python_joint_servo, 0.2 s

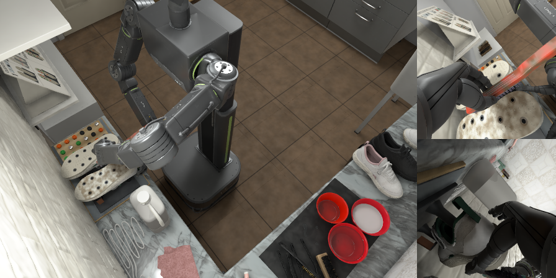R joints 23 21 -96 80 -93 -58 37, 403 31 123, 100 -5 7, 5 100 0, 81, tips 12 -18 99, 18 96 101, 4 98 101, -11 98 97, -24 95 80. L joints 103 18 -138 99 -30 15 119, 443 -4 239, -6 0 -100, -5 100 0, 14, tips 14 -26 105, 19 -52 105, 5 -53 105, -9 -36 47, -18 -35 43. Torso joints 862. Base. Camera 498 633 1271, -33 -37 -87, -75 66 0
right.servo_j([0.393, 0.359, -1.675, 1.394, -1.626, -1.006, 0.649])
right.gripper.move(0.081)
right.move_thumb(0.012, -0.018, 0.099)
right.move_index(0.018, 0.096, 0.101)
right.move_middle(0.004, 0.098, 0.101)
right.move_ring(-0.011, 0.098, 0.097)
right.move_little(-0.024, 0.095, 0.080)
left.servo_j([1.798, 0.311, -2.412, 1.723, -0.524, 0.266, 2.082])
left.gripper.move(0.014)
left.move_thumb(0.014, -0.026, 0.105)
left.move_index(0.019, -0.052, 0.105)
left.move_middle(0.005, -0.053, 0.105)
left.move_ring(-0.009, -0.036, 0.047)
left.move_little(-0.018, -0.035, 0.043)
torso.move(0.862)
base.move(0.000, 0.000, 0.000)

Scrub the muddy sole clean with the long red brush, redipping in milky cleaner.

right.servo_j([0.418, 0.359, -1.669, 1.379, -1.624, -0.982, 0.676])
right.move_thumb(0.013, -0.018, 0.099)
right.move_index(0.018, 0.099, 0.099)
right.move_ring(-0.011, 0.098, 0.098)
left.servo_j([1.717, 0.286, -2.416, 1.670, -0.535, 0.236, 2.051])
left.gripper.move(0.000)
left.move_thumb(0.015, -0.051, 0.095)
left.move_index(0.018, -0.040, 0.101)
left.move_middle(0.005, -0.042, 0.100)
left.move_ring(-0.009, -0.035, 0.047)
